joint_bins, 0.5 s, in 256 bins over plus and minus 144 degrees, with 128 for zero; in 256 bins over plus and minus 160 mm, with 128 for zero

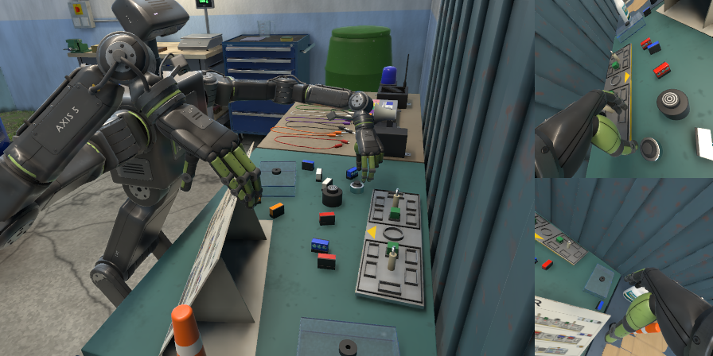R joints 109 82 -65 114 91 -98 32, 381 -382 376, 0 0 -100, 100 0 0, 96, tips 15 -12 123, 21 106 124, 4 106 125, -13 107 122, -28 104 102. L joints 72 51 -73 73 108 -64 -53, 559 261 94, 1 -1 -100, -39 92 -2, 62, tips 15 -8 125, 24 -85 125, 7 -85 125, -10 -40 66, -22 -39 60. Torso joints 463. Base. Camera 617 -826 660, -29 83 -48, 95 31 -5

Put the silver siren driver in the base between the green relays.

128 128 128 128 128 128 128 255 128 128 128 128 128 128 128 128 128 128 128 128 128 128 128 125 130 130 124 130 126 119 163 128 128 128 128 128 128 128 128 128 128 128 128 128 128 128 128 128 128 128
